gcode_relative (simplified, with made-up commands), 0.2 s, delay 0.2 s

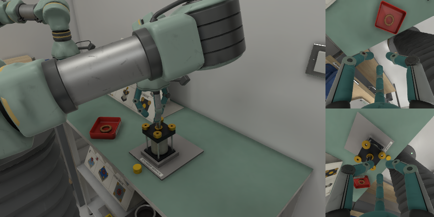R 481 -115 196, 0 0 -100, -100 -3 0, 33, tips 0 -24 147, 21 12 146, -21 13 146. L 411 259 219, -1 0 -100, 0 -100 0, 34, tips 0 25 146, 21 -13 147, -22 -13 147. Base. Camera 81 -571 566, 60 63 -50, 71 -70 -3

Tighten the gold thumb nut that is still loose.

T1 G91 G1 X-0.1 Y-2.7 Z0.6 A0.0 B0.1 C1.0 S32.9
